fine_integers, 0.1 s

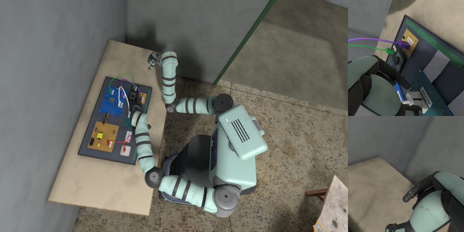R 522 -435 1041, 36 9 -93, 25 -97 0, 27, tips 13 12 104, 13 67 105, 5 37 62. L 559 -186 876, 35 -1 -93, -3 100 -3, 18, tips 9 -18 105, 12 -60 105, 6 -38 52. Base. Camera 477 316 1960, -13 -45 -88, -97 -13 21
52187,-43504,104108,-30175,-3906,-5763,2682,1282,1219,10437,1282,6652,10503,543,3669,6217,55854,-18613,87644,-534,27783,-275,1821,928,-1843,10450,1218,-6032,10525,555,-3815,5232,0,0,0

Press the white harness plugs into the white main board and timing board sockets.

52135,-43464,104132,-30187,-3910,-5771,2696,1321,1204,10437,1366,6594,10501,545,3704,6128,53860,-16683,90625,-529,27789,-279,2748,1076,-978,10452,1216,-6795,10525,555,-3715,5582,-5,-12,-1
